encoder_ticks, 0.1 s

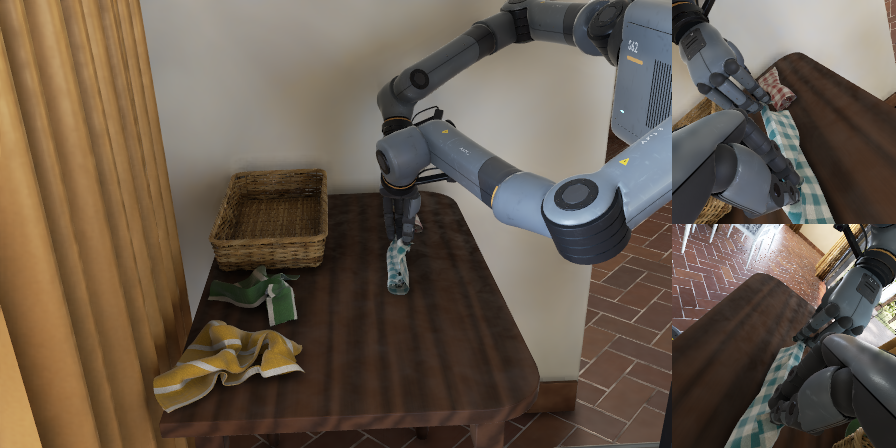R joints 46 85 -61 112 119 -51 -63, 484 -253 122, 0 0 -100, 10 100 0, 0, tips 16 41 124, 24 49 124, 6 51 126, -13 48 121. L joints 53 27 -60 96 74 -62 -25, 502 -104 111, -1 0 -100, 4 100 0, 0, tips 16 -37 124, 24 -50 125, 6 -48 125, -13 -47 121. Torso joints 660. Base. Camera 646 1064 648, -1 -92 -40, -100 3 -4
2575,3014,1356,3319,3399,1466,1336,0,16,41,124,24,49,124,6,51,126,-13,48,121,2649,2356,1369,3138,2894,1346,1761,0,16,-37,124,24,-50,125,6,-48,125,-13,-47,121,660,0,0,2048

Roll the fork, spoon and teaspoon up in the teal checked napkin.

2586,2977,1358,3271,3392,1446,1329,0,19,64,115,23,37,120,6,41,121,-13,48,121,2662,2338,1377,3086,2916,1342,1740,0,19,-61,115,23,-36,119,6,-41,121,-12,-47,121,660,0,0,2048
